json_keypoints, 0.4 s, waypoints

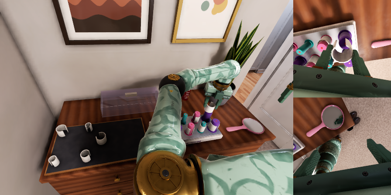R 495 -356 250, 0 0 -100, 0 -100 0, 110. L 524 -26 145, 0 1 -100, -11 -99 -1, 44. Base. Camera -56 275 638, 77 4 -64, 10 -99 6
{"right": {"points": [495.2, -356.3, 369.6, 495.1, -291.3, 249.6, 495.1, -421.3, 249.6]}, "left": {"points": [524.4, -26.8, 265.2, 520.8, -57.5, 144.9, 527.7, 6.2, 145.5]}, "base": [0.0, 0.0, 0.000]}

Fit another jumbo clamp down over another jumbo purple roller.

{"right": {"points": [495.1, -355.6, 369.8, 495.1, -290.6, 249.8, 495.1, -420.6, 249.8]}, "left": {"points": [527.5, -35.2, 262.1, 525.1, -61.7, 142.0, 531.0, -7.9, 142.2]}, "base": [0.2, 0.1, 0.000]}
